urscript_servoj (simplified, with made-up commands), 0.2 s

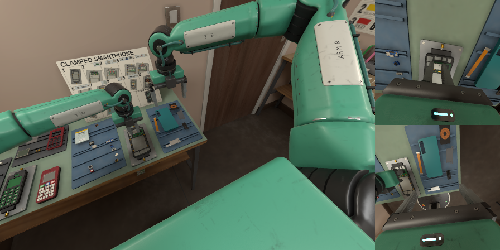R joints 121 36 -117 104 -69 77 -119, 566 -172 197, 0 -1 -100, -1 -100 1, 110. L joints 88 16 -98 85 -92 81 -111, 614 7 35, 0 0 -100, -1 -100 0, 20. Torso joints 582. Base. Camera 127 -35 550, 60 -29 -75, -44 -90 0
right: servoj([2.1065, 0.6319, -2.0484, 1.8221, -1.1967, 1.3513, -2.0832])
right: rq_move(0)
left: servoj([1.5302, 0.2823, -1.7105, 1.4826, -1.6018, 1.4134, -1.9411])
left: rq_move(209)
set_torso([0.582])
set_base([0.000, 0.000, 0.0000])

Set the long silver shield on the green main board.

left: servoj([1.5275, 0.2817, -1.7120, 1.4813, -1.6042, 1.4109, -1.9417])
left: rq_move(220)
set_base([0.000, 0.000, 0.0002])
